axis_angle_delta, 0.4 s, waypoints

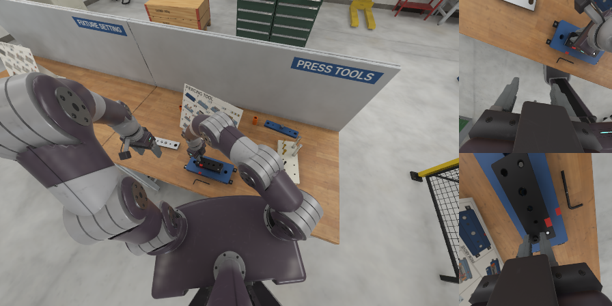R 444 128 93, 0 -1 -100, -80 59 0, 20. L 359 296 315, 1 0 -100, -25 -97 -1, 66. Base. Camera 8 -4 864, 50 -5 -86, -9 -100 0

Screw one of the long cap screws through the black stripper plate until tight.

right position: 0.0 0.0 -0.1; rotation: 0.00 0.00 1.00 35.1
left position: 0.1 0.0 0.0; rotation: 0.81 0.58 -0.10 0.1
base: 0.0 0.0 0.0
